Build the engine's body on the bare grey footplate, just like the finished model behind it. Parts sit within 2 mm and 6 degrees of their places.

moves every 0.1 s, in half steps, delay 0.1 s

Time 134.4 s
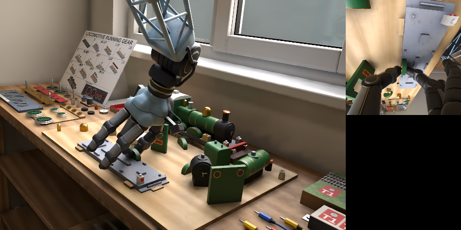C517 R477586448469592523428493431007t500484676i530606671m500515678r470606671e467467335

R500500500t500502499m500496499
R500502500t500501500m500499500
R500504500t500499500i500499500m500501500r500499500
hold
Rt500499500m500501500
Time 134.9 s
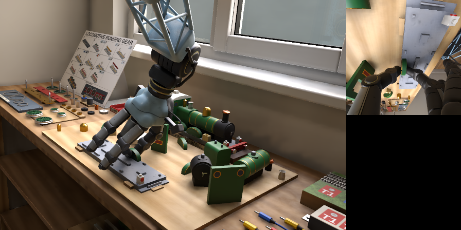C517 R477587448469592523428493431008t500484676i530606671m500516678r470606671e467467335

Rt500498500m500501500
Rt500496500i500501500m500503500r500501500
Rt500493500i500507496m500506500r500507496
Ri500511493m500504500r500511493
Rt500496500i500513491m500503500r500513491
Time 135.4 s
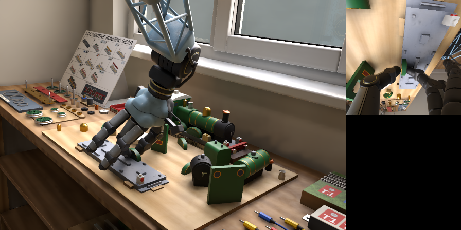C517 R477587448469592523428493431015t500480676i530607670m500519678r470607670e467468335

Ri500512491r500512491
Ri500509493r500509493
R500496502t500499500i500506495m500502500r500506495
R498488502
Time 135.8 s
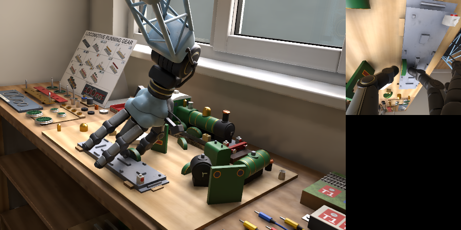C517 R477587448469592523428493431022t500476676i530621660m500521678r470621660e467468335

R494476512498506498500t500499500
R486460526496514496500
R474458550492524492500
R459472574488536490500
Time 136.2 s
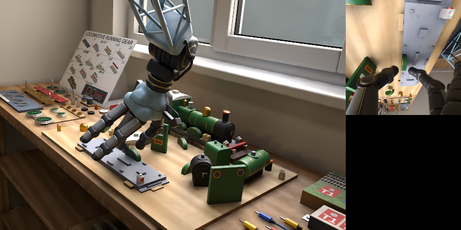C517 R476582451471593524425493435024t500475676i530624657m500523678r470624657e466463337

R453488586486542490500
R455494586486540492500
R459496578486538492500
R461498576486538494500e493446622
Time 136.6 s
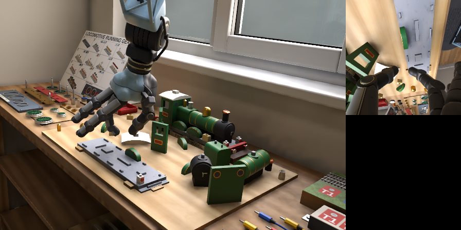C517 R468579466482596521410493457025t500475676i530624657m500523678r470624657e465444359

R461498578486538496500e493462616
R461498574486536496500e489468618
R461498578484538496500e489476620
R455498588482542498500e505504610
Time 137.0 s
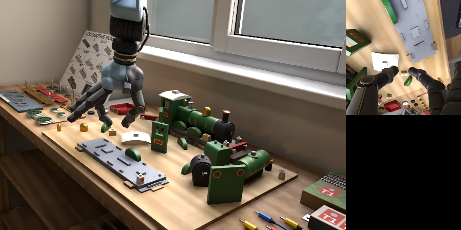C517 R460578481490598515402492482025t500475676i530624657m500523678r470624657e463435383

R457502590482544498500e517530600
R461512580484538500500e515532594
R469520562488528500500e505524584
R484520538494518500500
